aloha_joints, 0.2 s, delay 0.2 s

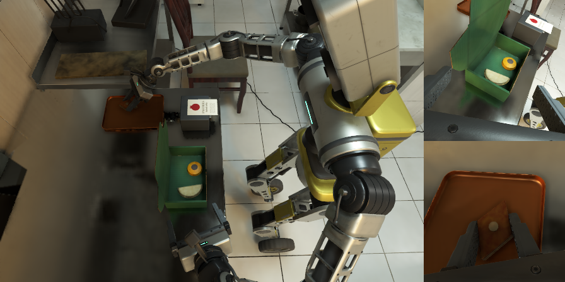R joints 64 38 -72 52 -93 32 -18, 696 -286 22, 69 29 -67, 39 -92 0, 40. L joints 19 43 9 113 -82 91 -40, 420 227 199, 28 -81 -52, -94 -33 0, 110. Torso joints 421. Base. Camera 390 385 846, -3 -51 -86, -100 4 2
[0.332, 0.743, 0.164, 1.971, -1.432, 1.586, -0.693, 1.00, 1.122, 0.663, -1.264, 0.913, -1.617, 0.558, -0.322, 0.36, 0.421, 0.000, 0.000, 0.000]

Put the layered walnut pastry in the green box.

[0.331, 0.744, 0.165, 1.972, -1.432, 1.586, -0.693, 1.00, 1.201, 0.797, -1.343, 1.215, -1.837, 0.630, 0.069, 0.34, 0.421, 0.000, 0.000, 0.000]
